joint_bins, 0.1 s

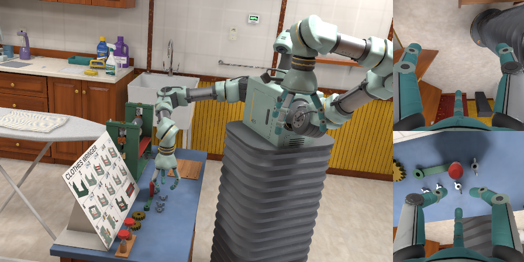R joints 77 30 -99 106 -133 94 28, 446 -115 73, -1 0 -100, -93 -37 1, 49, tips 0 -33 147, 28 16 146, -28 17 146. L joints 14 130 13 108 -87 125 -112, 272 410 527, 0 0 -100, 0 -100 0, 142, tips 0 82 147, 71 -41 147, -71 -41 147. Torso joints 426. Base. Camera 898 1199 840, -38 -86 -35, -93 37 9

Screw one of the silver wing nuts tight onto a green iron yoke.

128 128 128 128 128 128 128 88 128 128 128 128 128 128 128 128 128 128 128 128 128 128 128 128 255 128 128 128 128 128 128 128 128 128 128 128 128 128
